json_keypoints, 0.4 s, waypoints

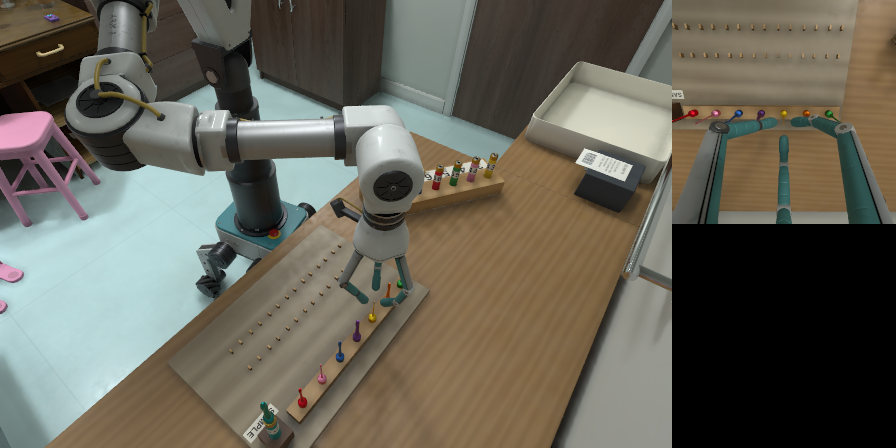R 604 -415 111, 0 0 -100, 67 75 0, 24, tips 0 -19 199, 16 9 200, -16 9 199. Base. Camera 724 -790 724, -31 60 -74, 89 45 -1
{"arm": {"points": [603.8, -414.7, 230.8, 589.1, -431.1, 110.8, 618.7, -398.0, 110.8], "thumb": [0.0, -18.6, 199.4], "index": [16.2, 9.3, 199.6], "middle": [-16.2, 9.1, 199.2]}, "base": [0.0, 0.0, 0.000]}

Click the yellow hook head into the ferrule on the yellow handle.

{"arm": {"points": [603.8, -414.8, 207.4, 589.1, -431.5, 87.4, 618.8, -398.2, 87.4], "thumb": [0.0, -17.8, 199.6], "index": [16.1, 9.4, 199.7], "middle": [-16.3, 9.1, 199.2]}, "base": [-0.1, 0.0, 0.000]}
